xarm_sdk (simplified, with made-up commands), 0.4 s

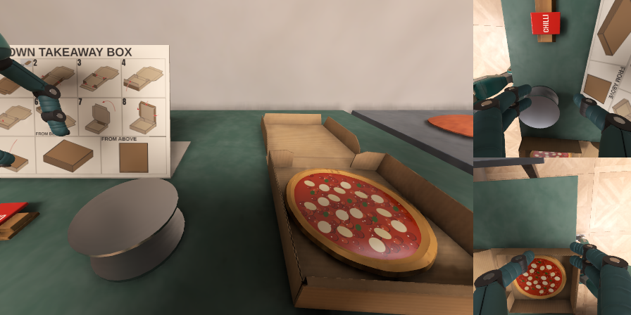R 339 -401 174, 1 0 -100, -100 1 -1, 54, tips 0 -36 145, 12 35 146, -12 35 146. L 394 267 152, 0 -11 -99, 100 -1 0, 64, tips 0 42 145, 12 -40 146, -12 -40 146. Base. Head -1 32. Camera 198 -1 243, 85 -1 -52, -1 -100 0
right.set_servo_cartesian([338.7, -401.2, 174.0, -179.6, 0.1, -90.5])
right.set_gripper_position(366)
right.move_thumb(0.0, -36.2, 145.4)
right.move_index(11.5, 35.3, 146.4)
right.move_middle(-11.5, 35.1, 146.3)
left.set_servo_cartesian([393.8, 267.4, 152.3, 179.8, 6.2, 89.4])
left.set_gripper_position(433)
left.move_thumb(0.0, 41.6, 145.1)
left.move_index(11.5, -39.7, 146.5)
left.move_middle(-11.5, -39.9, 146.4)
base.move(0.0, 0.0, 0.0)
head.move(-0.5, 31.6)

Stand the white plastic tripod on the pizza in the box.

right.set_servo_cartesian([338.2, -400.7, 174.4, -179.5, 0.1, -90.5])
right.set_gripper_position(368)
right.move_thumb(0.0, -36.5, 145.5)
right.move_index(11.5, 35.4, 146.3)
right.move_middle(-11.5, 35.1, 146.1)
left.set_servo_cartesian([393.5, 267.8, 152.4, 179.8, 6.3, 89.4])
left.set_gripper_position(437)
left.move_thumb(0.0, 41.6, 145.0)
left.move_index(11.5, -40.1, 146.5)
left.move_middle(-11.5, -40.3, 146.4)
base.move(27.6, 67.3, 1.5)
